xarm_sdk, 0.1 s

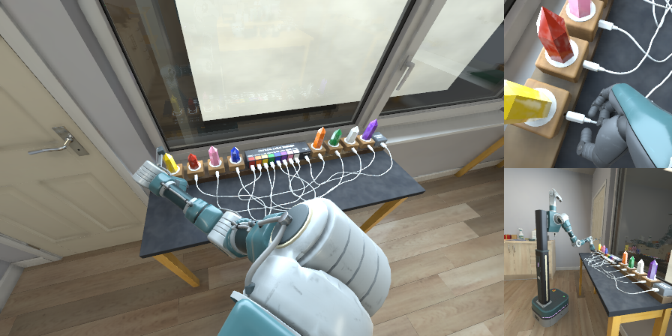R 633 -279 47, 62 1 -78, -62 -61 -50, 8, tips 17 30 106, 18 64 108, 6 43 70, -10 41 61, -22 40 55. Base. Head -58 48. Camera 96 -70 693, 36 -56 -75, -84 -54 0
arm.set_servo_cartesian([633.3, -278.6, 47.3, -147.4, -21.7, -58.9])
arm.set_gripper_position(73)
arm.move_thumb(16.5, 30.4, 106.0)
arm.move_index(17.6, 64.5, 107.6)
arm.move_middle(6.1, 42.8, 69.8)
arm.move_ring(-9.9, 41.4, 60.7)
arm.move_little(-21.9, 40.3, 55.1)
base.move(0.0, 0.0, 0.0)
head.move(-57.6, 48.0)

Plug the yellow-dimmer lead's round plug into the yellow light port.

arm.set_servo_cartesian([632.3, -276.7, 47.2, -147.3, -22.0, -58.5])
arm.set_gripper_position(75)
arm.move_thumb(16.9, 30.6, 106.0)
arm.move_index(17.6, 63.5, 107.7)
arm.move_middle(6.1, 43.3, 73.8)
arm.move_ring(-9.9, 40.4, 65.7)
arm.move_little(-21.1, 39.5, 58.7)
base.move(0.0, 0.1, 0.0)
